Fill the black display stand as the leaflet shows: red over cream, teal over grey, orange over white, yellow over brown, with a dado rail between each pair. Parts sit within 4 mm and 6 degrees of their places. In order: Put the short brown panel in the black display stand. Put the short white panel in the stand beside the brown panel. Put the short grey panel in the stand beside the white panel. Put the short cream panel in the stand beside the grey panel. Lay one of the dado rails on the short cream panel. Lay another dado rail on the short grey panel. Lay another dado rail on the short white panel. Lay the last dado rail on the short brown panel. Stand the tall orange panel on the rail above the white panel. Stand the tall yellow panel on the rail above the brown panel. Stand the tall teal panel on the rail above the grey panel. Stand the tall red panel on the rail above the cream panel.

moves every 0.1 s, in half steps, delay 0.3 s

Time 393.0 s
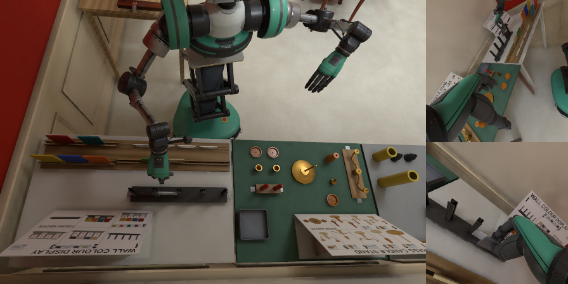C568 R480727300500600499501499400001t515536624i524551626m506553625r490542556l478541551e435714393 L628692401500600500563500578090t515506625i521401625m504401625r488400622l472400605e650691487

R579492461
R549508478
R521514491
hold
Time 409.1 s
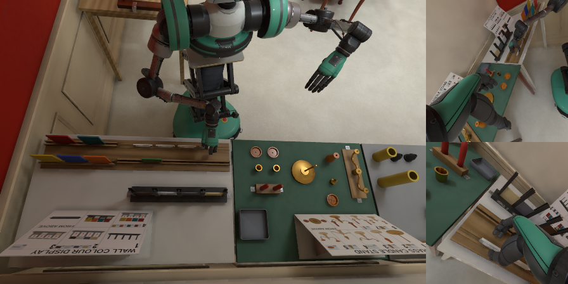C568 R526762347500600500501500400035t515521624i524572626m506572626r490540566l478539560e450733406 L629692401500600500563500578090t515506625i521401625m504401625r488400622l472400605e650691487

hold
hold
hold
R497514501500498500500t500503501i500495500m500496500
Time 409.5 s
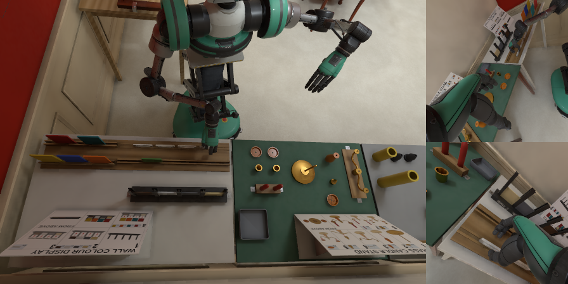C568 R526762347500600500501500400035t515521624i524572626m506572626r490540566l478539560e452736410 L629692402500600500563500578090t515506625i521401625m504401625r488400622l472400605e650691487

R496528500t500504501i500494500m500494500
R497536501t500505500i500493500m500494500
R499530502t500506500i500493500m500494500
R500518500t500506500i500493500m500494500
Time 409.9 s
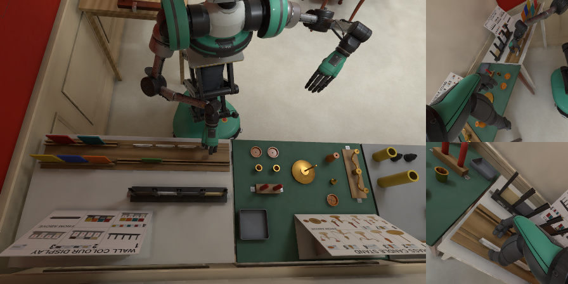C568 R526762347500600500501500400034t515522624i524571626m506571626r490540566l478539560e453736411 L629692401500600500563500578090t515506625i521401625m504401625r488400622l472400605e650691487

R498506499t500505500i500493500m500494500
Rt500506499i500498499m500494499
Rt500501499m500494499
Rt500506498i499494498m500497498
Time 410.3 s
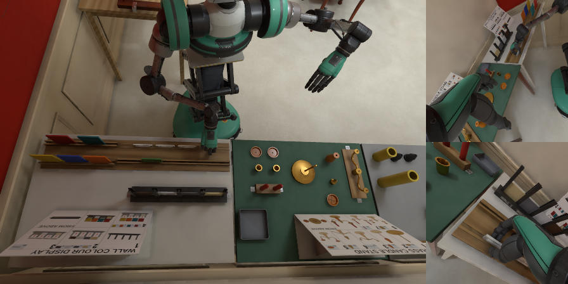C568 R526769347500600500502500400019t515529625i524562626m506563626r490540566l478539560e452737413 L629692402500600500563500578090t515506625i521401625m504401625r488400622l472400605e650691487

Rt501507498m500497498r500500498l501500498
Rt501507498m499497498r500500497
Rt501508498i499495498m499496498r500500497l500500497
Rt501508498i499494498r500500497
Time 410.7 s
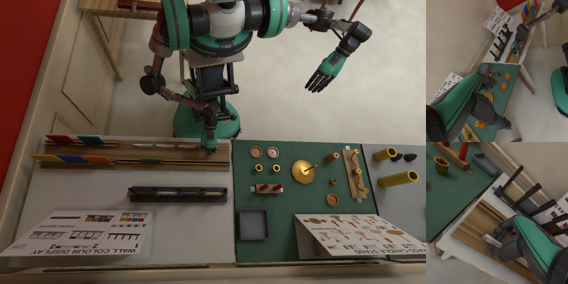C568 R526768347500600500502500400012t515532624i524559625m507559626r490540566l478539560e451737413 L629692401500600500563500578090t515506625i521401625m504401625r488400622l472400605e650691487

Rt501509498m500495498r500500497l500500498
R499498502t501510497i499493498m500494498l501501498
R501480498t501511497r500501498l501501498
R502456488t501512496i498491497m500493497r500501498l500501498
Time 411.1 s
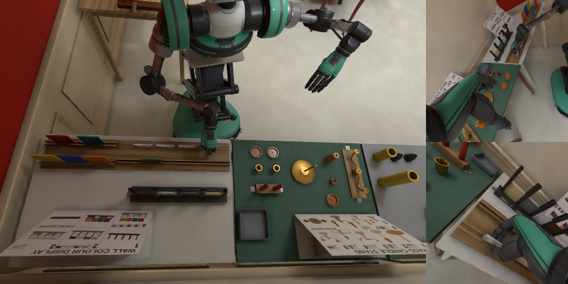C568 R526768347500600500502500400009t515534624i524558625m506559625r490540562l479540557e451737413 L629692401500600500563500578090t515506625i521401625m504401625r488400622l472400605e650691487

R506438455t501514496i498491497m500493497r500501498l500500498
R508436422497500501500t502515495i498491497r500501498l500500498
R508436398496500500500
R509434392m499493497r500501498l500501498
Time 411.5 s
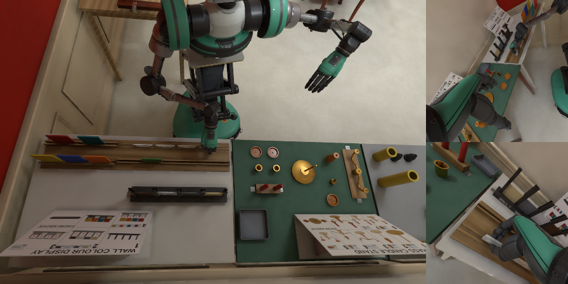C568 R526764346500600500502500400008t515534624i524557625m506558625r490541560l479541554e452736412 L628692401500600500563500578090t515506625i521401625m504401625r488400622l472400605e650691487

R509434390496500499500
R509434390494500498500
R509434390494500500500i498491497r499501499
R509434390494500500500
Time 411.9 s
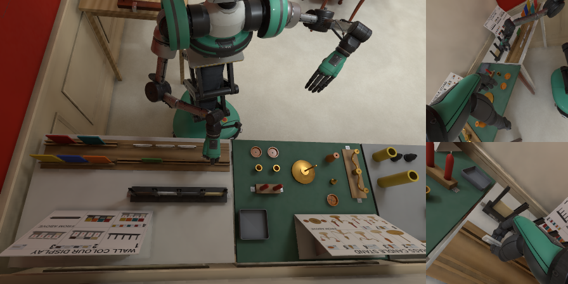C568 R528752328500600498502498400008t515534624i524557625m507558625r490542557l478541552e461732399 L629692401500600500563500578090t515506625i521401625m504401625r488400622l472400605e650691487

R510436395494500500500e540438440
R508446405
R505470429
R503494458496500499500
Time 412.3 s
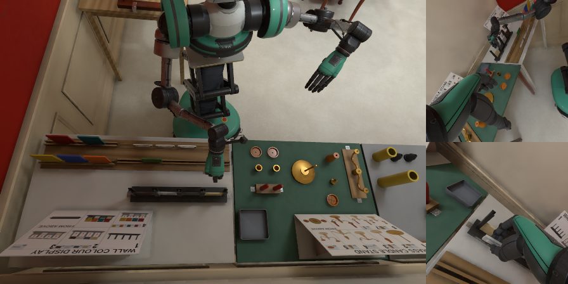C568 R530738305500600496502496400008t515534624i523557625m506558625r490543556l478542551e471722385 L629692402500600499563500578090t515506625i521401625m504401625r488400622l472400605e650691487

R501506481
hold
hold
hold
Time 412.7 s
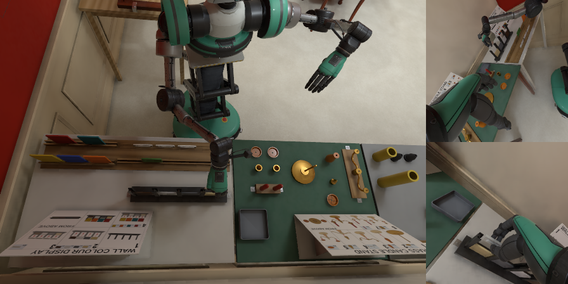C568 R531732290500600494502494400008t515534624i523557625m506558625r490543556l478542551e477712378 L629692401500600500563500578090t515506625i521401625m504401625r488400622l472400605e650691487

R500502500498502499500
R501502498496506499500
R501504498496506499500
R503504499498506499500
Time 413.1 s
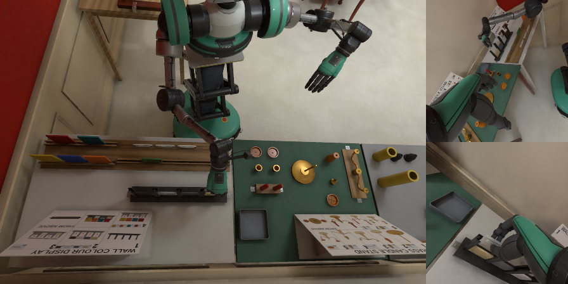C568 R531732289500600493502493400008t515534624i523557625m506558625r490543556l478542551e477712378 L629692401500600500563500578090t515506625i521401625m504401625r488400622l472400605e650691487

R500508500
R500510500t502516495i498490496m500494498
R498516499
R500518500
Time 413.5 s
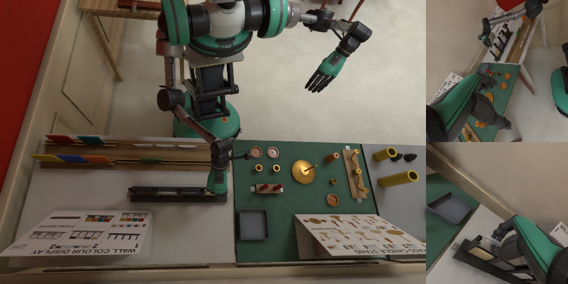C568 R532733288501600491498491400008t515534624i523557625m506558625r490543556l478542551e477713378 L629692401500600500563500578090t515506625i521401625m504401625r488400622l472400605e650691487

R500518500
R500514500
R500510500
hold
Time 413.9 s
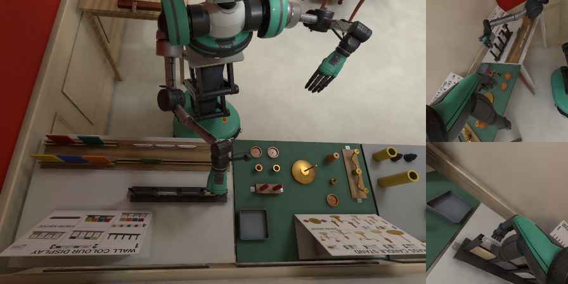C568 R532736288501600491498491400008t515534624i523556625m507558625r490543556l478542551e477714379 L629692401500600500563500578090t515506625i521401625m504401625r488400622l472400605e650691487

hold
hold
R499506502
R499516502499500502500
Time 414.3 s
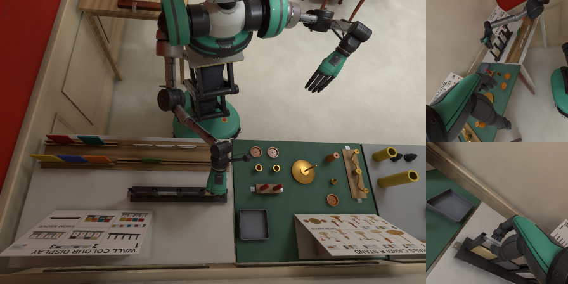C568 R532738288501600491498491400008t515534624i523556625m507558625r490543556l478542551e477715379 L629692401500600500563500578090t515506625i521401625m504401625r488400622l472400605e650691487

R499524502
R500526500
R500528500
R500528500
R500528500
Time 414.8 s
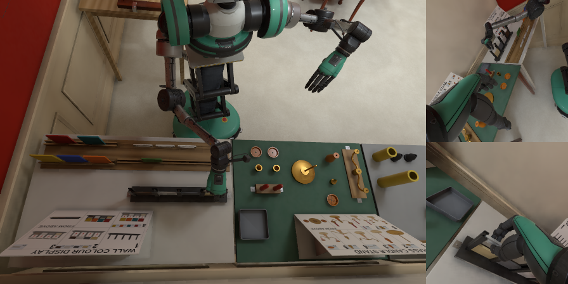C568 R532741289500600491498491400008t515534624i523556625m507558625r490543556l478542551e477716380 L629692401500600500563500578090t515506625i521401625m504401625r488400622l472400605e650691487

R500528500
R500524500
R500518500
hold
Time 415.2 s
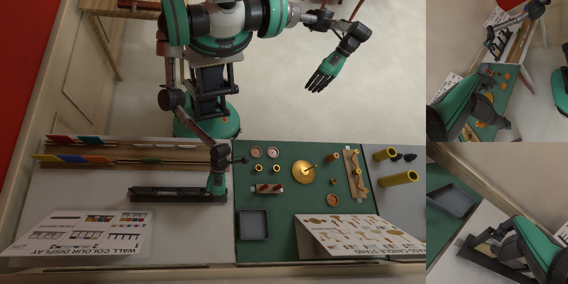C568 R532747288500600491498491400008t515534624i523556625m507558625r490543556l478542551e477717381 L629692401500600500563500578090t515506625i521401625m504401625r488400622l472400605e650691487

hold
hold
R500502500
Rt502512496i499493497m499496498
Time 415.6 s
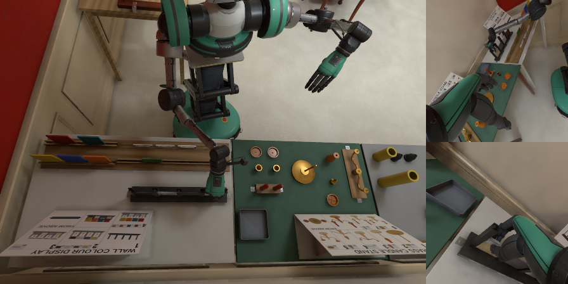C568 R532751288500600491498491400008t515534624i523556625m507558625r490543556l478542551e477718382 L629692402500600500563500578090t515506625i521401625m504401625r488400622l472400605e650691487

R500500500t500504499i500498499m500499499
Rt500499500i500501500m500501500
Rt500499500i500501500m500501500
Rt500498500i499502500m500502500
Rt500498500i500502500m500502500
Rt500494500i500507500m500506500r500499501l500499501
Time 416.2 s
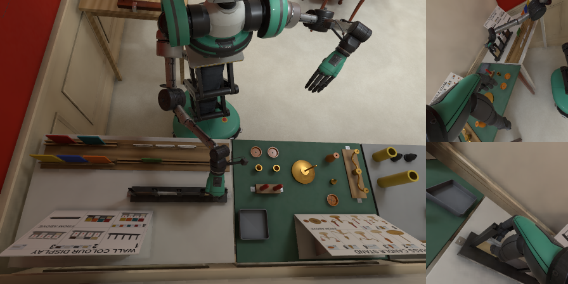C568 R532751288500600491498491400010t514533624i524558625m506559625r490543556l478542551e478718382 L629692402500600500563500578090t515506625i521401625m504401625r488400622l472400605e650691487

Rt501490500i500512500m500511500r500497503l501498503
R500494500i500511500m500510500r500498506l501498505
R500474500r500499504
R499450504r500500503
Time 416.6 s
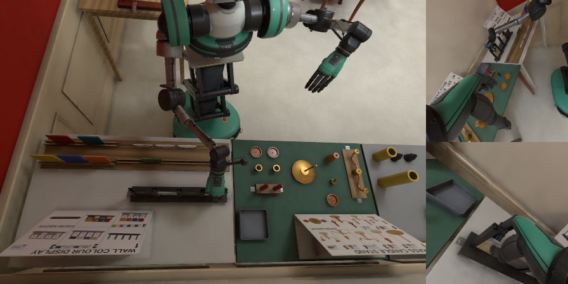C568 R532751288500600491498491400016t514530624i523561625m506562625r490542556l478541551e478718382 L629692401500600500563500578090t515506625i521401625m504401625r488400622l472400605e650691487

R492428514r500500502l500500502
R482424532r500500502
R464460561504500501500r500500502l500500502e449518515
R450508588506498500500r500500502
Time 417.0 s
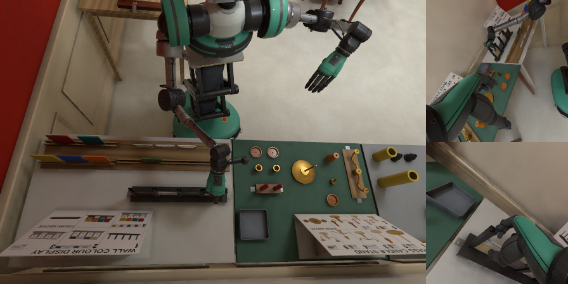C568 R532746289500600491498491400035t515522624i523572625m506572625r490540562l479539556e477717381 L629692401500600500563500578090t515506625i521401625m504401625r488400622l472400605e650691487

R442540602506498500500r500500502l500500502
R441546606506498500500r500500502
R441548606506498500500l501500501
R443550607508498501500
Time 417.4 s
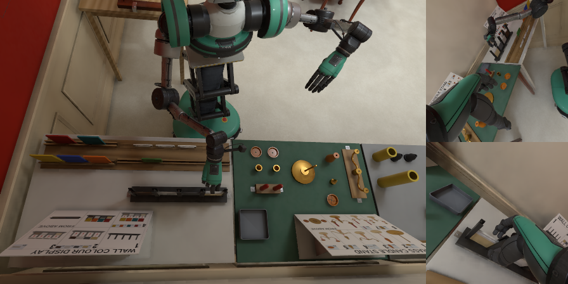C568 R525738300500600492498492400035t515521624i523572625m506572625r490540564l478539558e468721385 L629692401500600500563500578090t515506625i521401625m504401625r488400622l472400605e650691487

R443550607508498501500e415518579
R441548606
R443546600506498500500
R448544592506498500500
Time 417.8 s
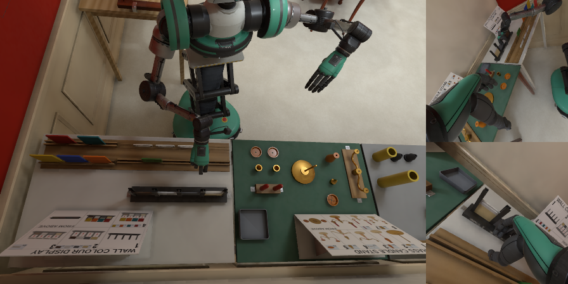C568 R514747322500600495500495400035t515521624i523572625m506572625r490540566l479539560e452730400 L629692402500600500563500578090t515506625i521401625m504401625r488400622l472400605e650691487

R464542566
R480538537504498501500
R492524514
hold
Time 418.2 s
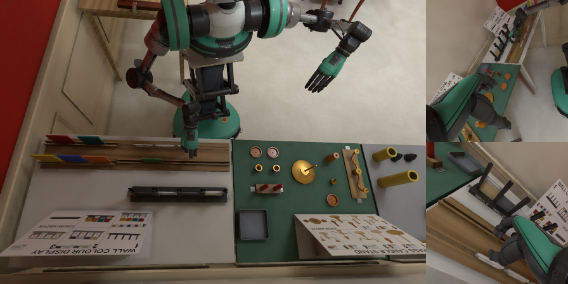C568 R502756342501600498501498400035t515521624i523572625m506572625r490540566l479539560e435730417 L628692402500600500563500578090t515506625i521401625m504401625r488400622l472400605e650691487

hold
hold
R498516499t500502500i500497500m500497500
R498532499t500505500i500495500m500495500
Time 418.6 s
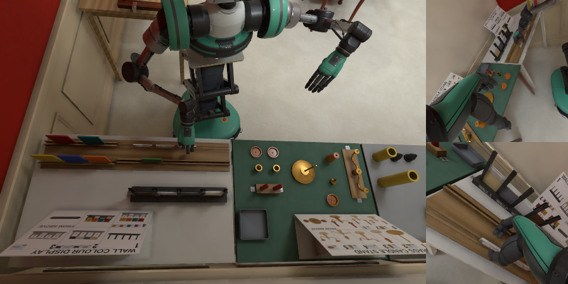C568 R500762347500600500502500400035t515521624i523572625m506572625r490540566l479539560e431729422 L629692401500600500563500578090t515506625i521401625m504401625r488400622l472400605e650691487

R498538499m500495500
R500530500t500504500i500495500m500495500
R499520502t500504500i500495500m500495500
Ri500495500m500495500
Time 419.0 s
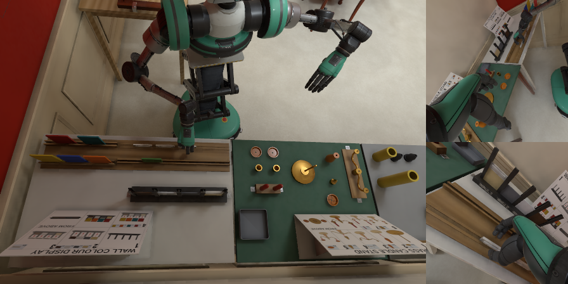C568 R499765347500600500502500400031t515523624i523569625m506569625r490540566l479539560e431729423 L629692402500600500563500578090t515506625i521401625m504401625r488400622l472400605e650691487

Rt500504500i500495500m500495500
Rt500504500i500495500m500497500
Rt500504500i501500500m500500499
Rt500504500
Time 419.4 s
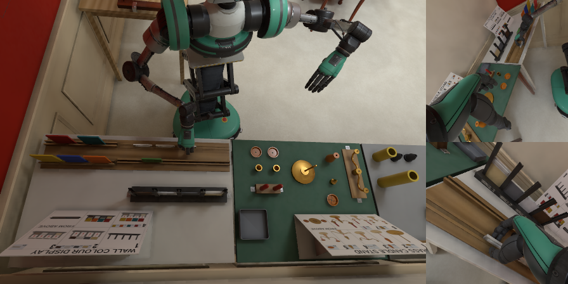C568 R499769347500600500502500400021t515528624i523563625m506563625r490540566l479539560e432730424 L629692402500600499563500578090t515506625i521401625m504401625r488400622l472400605e650691487

Rt500504499i500496499m500497499
Rt500506498i499493498m500495499r500500498l500500498
Rr500500497
Rt500505499m499495499l500500497
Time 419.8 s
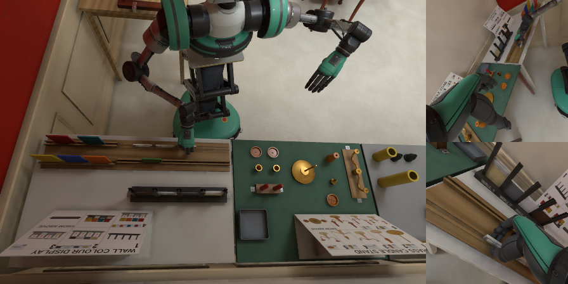C568 R499769347500600500502500400017t515530625i524562626m506562625r490540566l479539560e432730424 L629692402500600500563500578090t515506625i521401625m504401625r488400622l472400605e650691487

R500500500r500501498
R499480497t501506499r500501498l500501498
R501458487t501508497i499496499m500496498r500501498l500501498
R506440455498500499500t501509497i499495499m500495498r500500497
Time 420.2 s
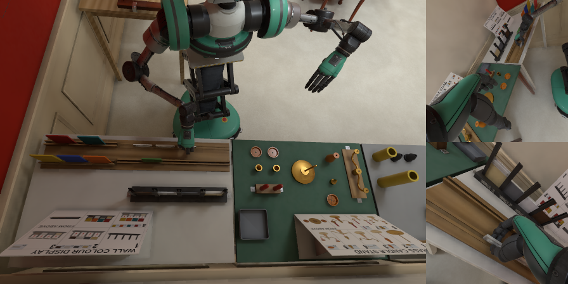C568 R499769347500600500502500400011t515533624i524559625m506560625r490540564l479539557e432730424 L629692401500600500563500578090t515506625i521401625m504401625r488400622l472400605e650691487

R510436423t501510497i499494499m500495498r500501497l500501498
R513434398496500500500t501511497i499493498e542492417
R514434390t501512497m500494498r500501498l500501498
R514434390496500500500t501514496i499492498m500493498r500501498
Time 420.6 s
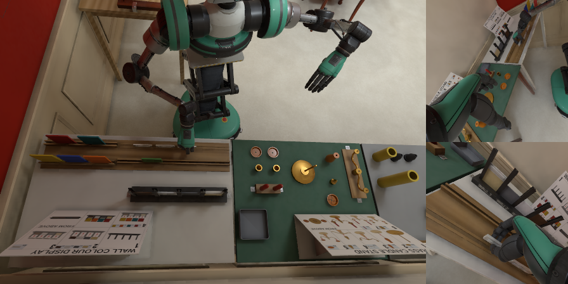C568 R500762343500600499502499400009t515534623i524558625m506558625r490541561l478540555e433730420 L628692402500600499563500578090t515506625i521401625m504401625r488400622l472400605e650691487

R514436390496500499500t501515495i498492497m500492497l500500498
R514436390494500498500t501516495i498491497r500501498
R514436390494500498500
R512438395494500500500
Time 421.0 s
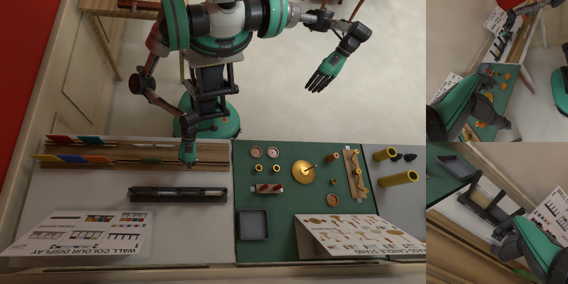C568 R502749321500600498502498400008t515534624i524557625m506558625r490542558l478541553e443727403 L629692401500600500563500578090t515506625i521401625m504401625r488400622l472400605e650691487

R510444405
R509470431496502500500
R506496457
R503508482496500499500
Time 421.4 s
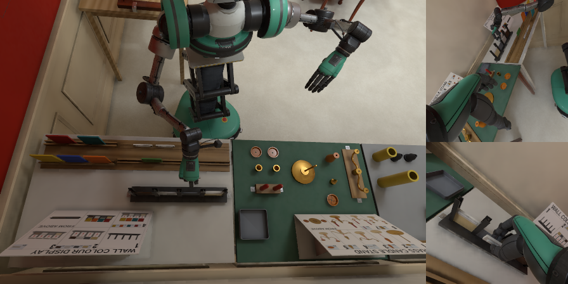C568 R505736299500600495502495400008t515534624i524557625m507558625r490543556l478541551e454720387 L629692401500600500563500578090t515506625i521401625m504401625r488400622l472400605e650691487

hold
R498500499
hold
R500500500499502502500
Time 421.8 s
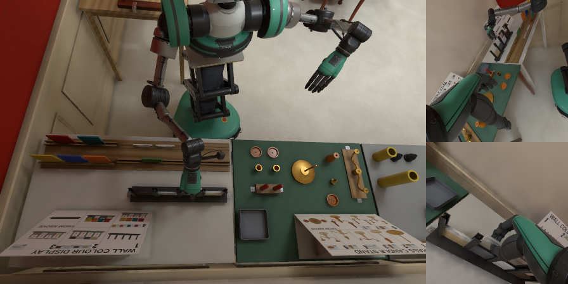C568 R507733288500600494502494400008t515534624i524557625m507558625r490543556l478541551e460715381 L629692401500600500563500578090t515506625i521401625m504401625r488400622l472400605e650691487

R502500501500504504500
R503500499500506504500
R503506499501506503500
R502512501
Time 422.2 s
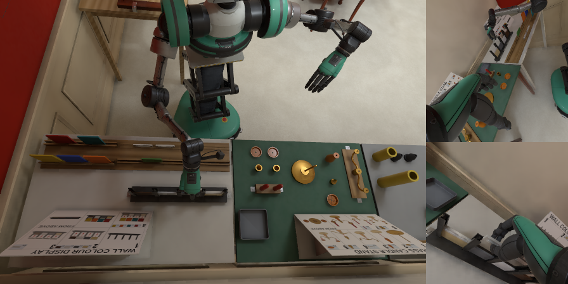C568 R507733288500600493501493400008t515534624i524557625m507558625r490543556l478541551e460716382 L629692401500600500563500578090t515506625i521401625m504401625r488400622l472400605e650691487

R501518503
R500518500
R500518500
R500516500
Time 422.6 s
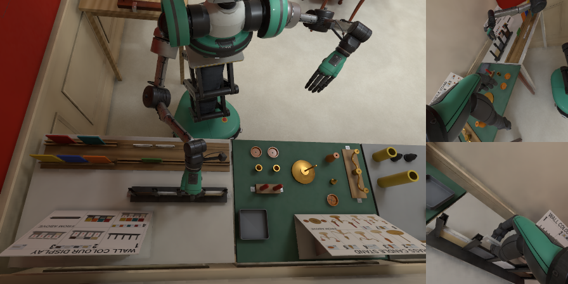C568 R507734288498600494498493400008t515534624i524557625m507558625r490543556l478541551e462715381 L629692401500600500563500578090t515506625i521401625m504401625r488400622l472400605e650691487

hold
Rt502516494m499492496l501501499
hold
hold
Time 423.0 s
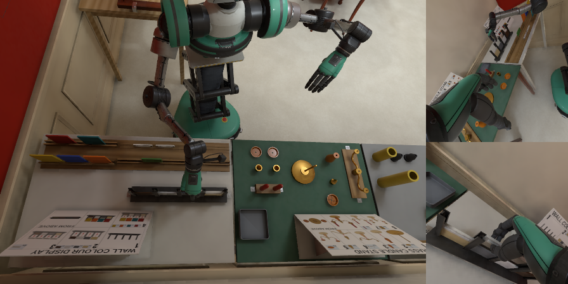C568 R507738288498600494498494400008t515534624i524557625m507558625r490543556l478541551e461717382 L629692401500600500563500578090t515506625i521401625m504401625r488400622l472400605e650691487

R500508500500498500500
R498516499
R498524499
R500526500
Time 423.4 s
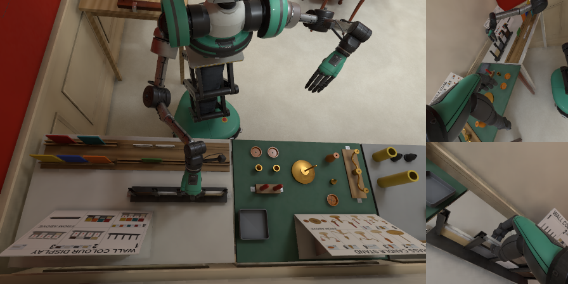C568 R507738288498600494498494400008t515534624i524557625m507558625r490543556l479542550e461717382 L629692401500600500563500578090t515506625i521401625m504401625r488400622l472400605e650691487

R500528500
R499528502
R499530502
R500528500
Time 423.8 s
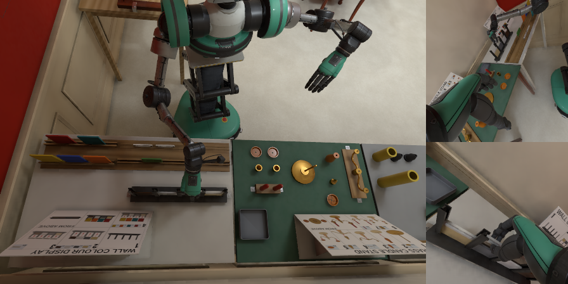C568 R507742288498600494499494400008t515534624i524557625m507558625r490543556l479542550e461718383 L629692401500600500563500578090t515506625i521401625m504401625r488400622l472400605e650691487

R500524500
R500518500
hold
hold
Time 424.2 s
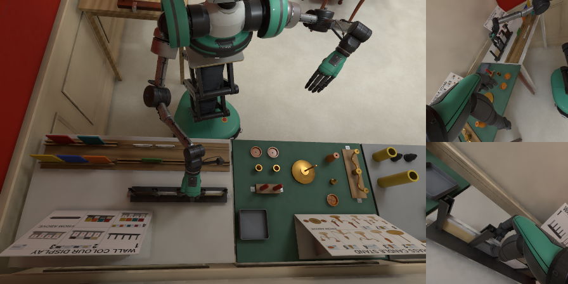C568 R507749288498600494499494400008t515534624i524557625m507557625r490543556l479542550e461720385 L629692401500600500563500578090t515506625i521401625m504401625r488400622l472400605e650691487

hold
Rt501508498i499496499m500496499
R500498500t499500500i500499500m500499500
Rt500499500i500501500m500501500
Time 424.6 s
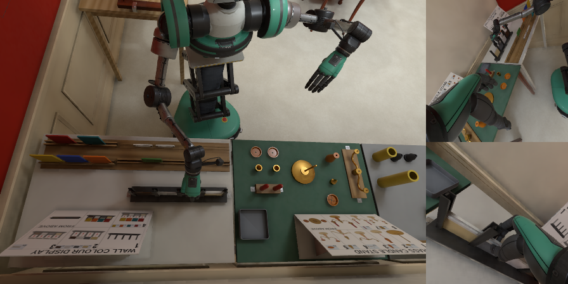C568 R507751288498600494499494400008t515534624i524557625m507558625r490543556l479542550e461720385 L629692401500600500563500578090t515506625i521401625m504401625r488400622l472400605e650691487

Rt500499500i500502500m500502500
Rt500499500i500503500m500502500
Rt500498500i500503500m500503500
Rt500492500i500509500m500509500r500498503l500498503
R500494500t500490500i500511500m500511500r500497504l500499503
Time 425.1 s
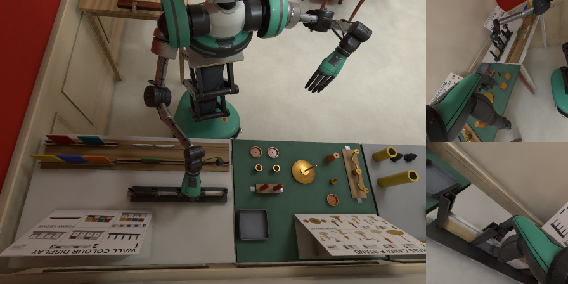C568 R507751288498600494499494400012t515532624i524559626m507560626r490543556l479542550e461720385 L629692401500600500563500578090t515506625i521401625m504401625r488400622l472400605e650691487

R500474500r500498506l501498506
R497450503l500499503e492484488
R490430515
R481424533r500500502l500500502
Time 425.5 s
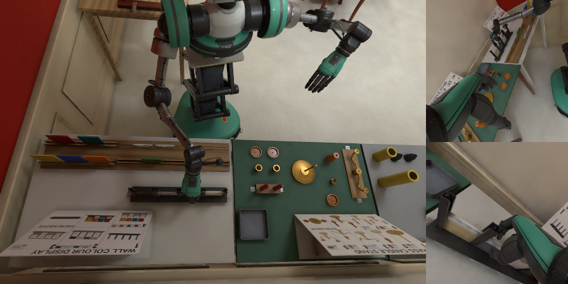C568 R507750288498600494499494400030t515524624i524569626m507569626r490541559l478541553e461720385 L629692401500600500563500578090t515506625i521401625m504401625r488400622l472400605e650691487

R464462561503498499500r500500502
R450508588504498500500r500500502
R440540603506498500500r500500502l500500502
R437546604
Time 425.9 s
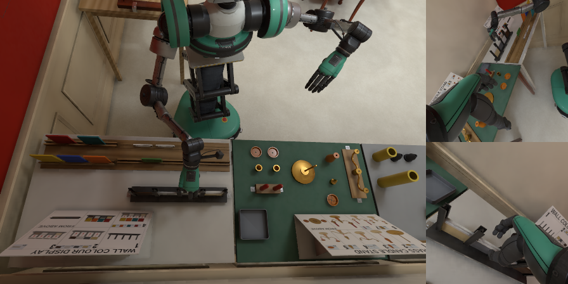C568 R504736292498600493499493400035t515522624i524571626m507571626r490540563l478540557e458718384 L629692401500600500563500578090t515506625i521401625m504401625r488400622l472400605e650691487

R437548604504498500500
R438548607504498500500
R440548608506498500500e415488600
R439550605506498500500
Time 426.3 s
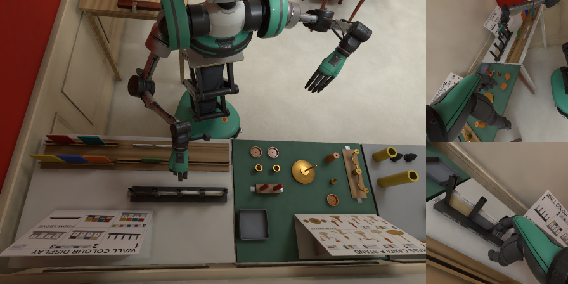C568 R492744313499600495500495400035t515521624i524571626m507571626r490540566l478540559e442724398 L628692401500600500563500578090t515506625i521401625m504401625r488400622l472400605e650691487

R441546600
R448544592504498500500
R462542567
R477540538
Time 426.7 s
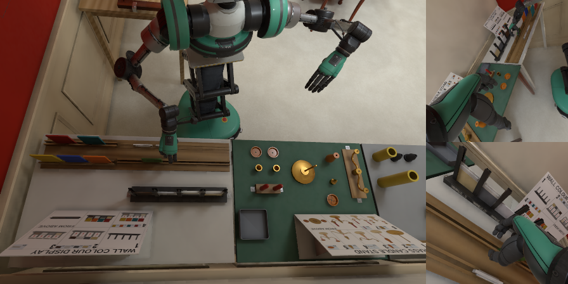C568 R480753334499600498501498400035t515521624i524571626m507571626r490540566l478540559e425722419 L629692402500600500563500578090t515506625i521401625m504401625r488400622l472400605e650691487

R490526515
hold
hold
hold
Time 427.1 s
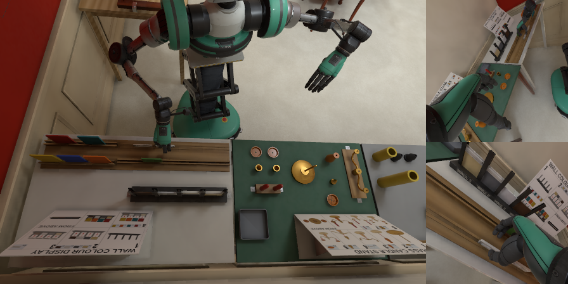C568 R473761346500600499502499400035t515521624i524571626m507571626r490540566l478540559e418718436 L629692402500600499563500578090t515506625i521401625m504401625r488400622l472400605e650691487

R498514499503500499500t500503500i500496499m500496499
R496530499t500505500i500494499m500494499
R496536499i500495500
R498532499t500504500i500496500m500495500
